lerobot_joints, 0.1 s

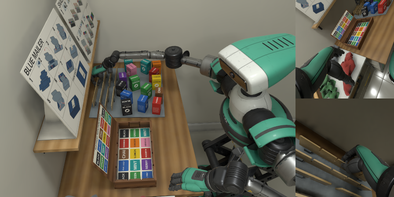R joints 94 49 -89 34 100 -40 -11, 713 -537 59, 13 -1 -99, 98 -14 12, 0, tips 15 40 124, 24 52 125, 6 52 125, -10 40 60, -21 40 54. L joints 97 102 -59 130 115 -73 -9, 376 299 247, 0 -1 -100, -77 64 0, 96, tips 15 12 123, 21 -106 124, 4 -106 125, -13 -107 122, -28 -104 102. Torso joints 191. Base. Camera 571 683 1026, -10 -73 -68, -99 14 -1
{"right_j1.pos": 93.7, "right_j2.pos": 49.2, "right_j3.pos": -89.2, "right_j4.pos": 34.3, "right_j5.pos": 99.5, "right_j6.pos": -39.7, "right_j7.pos": -11.0, "right_grip.pos": 0, "right_thumb_x.pos": 15.3, "right_thumb_y.pos": 40.3, "right_thumb_z.pos": 123.6, "right_index_x.pos": 24.0, "right_index_y.pos": 52.0, "right_index_z.pos": 125.4, "right_middle_x.pos": 6.2, "right_middle_y.pos": 52.4, "right_middle_z.pos": 124.5, "right_ring_x.pos": -9.7, "right_ring_y.pos": 40.2, "right_ring_z.pos": 59.6, "right_little_x.pos": -21.2, "right_little_y.pos": 39.7, "right_little_z.pos": 54.1, "left_j1.pos": 97.0, "left_j2.pos": 102.4, "left_j3.pos": -59.1, "left_j4.pos": 129.7, "left_j5.pos": 114.7, "left_j6.pos": -73.0, "left_j7.pos": -9.0, "left_grip.pos": 100, "left_thumb_x.pos": 15.1, "left_thumb_y.pos": 12.0, "left_thumb_z.pos": 123.1, "left_index_x.pos": 21.1, "left_index_y.pos": -105.7, "left_index_z.pos": 124.2, "left_middle_x.pos": 4.0, "left_middle_y.pos": -106.2, "left_middle_z.pos": 125.3, "left_ring_x.pos": -12.5, "left_ring_y.pos": -106.9, "left_ring_z.pos": 121.5, "left_little_x.pos": -28.1, "left_little_y.pos": -104.4, "left_little_z.pos": 102.2, "t1.pos": 190.8, "forward.pos": 0.0, "left.pos": 0.0, "turn_left.pos": 0.0}

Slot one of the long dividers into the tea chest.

{"right_j1.pos": 99.8, "right_j2.pos": 53.1, "right_j3.pos": -95.7, "right_j4.pos": 41.7, "right_j5.pos": 98.9, "right_j6.pos": -41.0, "right_j7.pos": -5.5, "right_grip.pos": 0, "right_thumb_x.pos": 23.8, "right_thumb_y.pos": 88.4, "right_thumb_z.pos": 88.6, "right_index_x.pos": 15.6, "right_index_y.pos": 24.2, "right_index_z.pos": 108.5, "right_middle_x.pos": 3.8, "right_middle_y.pos": 28.5, "right_middle_z.pos": 108.0, "right_ring_x.pos": -9.7, "right_ring_y.pos": 41.3, "right_ring_z.pos": 57.5, "right_little_x.pos": -20.9, "right_little_y.pos": 39.9, "right_little_z.pos": 53.3, "left_j1.pos": 97.1, "left_j2.pos": 102.4, "left_j3.pos": -59.1, "left_j4.pos": 129.7, "left_j5.pos": 114.8, "left_j6.pos": -73.1, "left_j7.pos": -9.0, "left_grip.pos": 100, "left_thumb_x.pos": 15.1, "left_thumb_y.pos": 12.0, "left_thumb_z.pos": 123.1, "left_index_x.pos": 21.1, "left_index_y.pos": -105.7, "left_index_z.pos": 124.2, "left_middle_x.pos": 4.0, "left_middle_y.pos": -106.2, "left_middle_z.pos": 125.3, "left_ring_x.pos": -12.5, "left_ring_y.pos": -106.9, "left_ring_z.pos": 121.5, "left_little_x.pos": -28.1, "left_little_y.pos": -104.4, "left_little_z.pos": 102.2, "t1.pos": 190.5, "forward.pos": -0.1, "left.pos": 0.1, "turn_left.pos": 0.0}
